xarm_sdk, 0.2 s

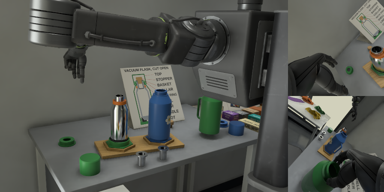R 347 -272 215, 0 0 -100, 39 92 0, 43, tips 13 11 105, 21 66 105, 6 67 105, -8 34 52, -18 33 47. L 482 290 302, 0 0 -100, -97 26 0, 66, tips 13 0 105, 20 -79 106, 5 -79 106, -8 -34 55, -18 -32 49. Base. Camera -402 738 501, 74 -62 -26, -63 -77 3
right.set_servo_cartesian([346.9, -272.4, 214.5, -179.9, 0.0, 156.8])
right.set_gripper_position(449)
right.move_thumb(12.6, 11.4, 104.7)
right.move_index(20.9, 66.5, 105.4)
right.move_middle(5.9, 66.7, 105.3)
right.move_ring(-8.4, 33.7, 51.9)
right.move_little(-17.9, 33.4, 47.0)
left.set_servo_cartesian([481.8, 289.9, 301.8, -179.8, 0.1, -104.8])
left.set_gripper_position(696)
left.move_thumb(12.7, -0.1, 104.7)
left.move_index(19.6, -78.7, 105.6)
left.move_middle(5.1, -78.7, 105.5)
left.move_ring(-8.0, -34.3, 55.0)
left.move_little(-18.2, -32.5, 49.5)
base.move(0.0, 0.0, 0.0)

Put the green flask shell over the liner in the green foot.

right.set_servo_cartesian([357.6, -232.4, 276.0, -179.9, -0.1, 156.8])
right.set_gripper_position(292)
right.move_thumb(15.5, 41.4, 96.7)
right.move_index(18.9, 49.4, 102.2)
right.move_middle(5.3, 50.5, 100.4)
right.move_ring(-8.5, 33.8, 50.5)
right.move_little(-17.9, 33.4, 45.0)
left.set_servo_cartesian([481.8, 290.2, 301.7, -179.8, 0.0, -104.8])
left.set_gripper_position(700)
left.move_thumb(12.7, -0.3, 104.7)
left.move_index(19.8, -79.6, 105.5)
left.move_middle(5.0, -79.6, 105.5)
left.move_ring(-8.0, -34.5, 55.0)
left.move_little(-18.0, -32.4, 49.4)
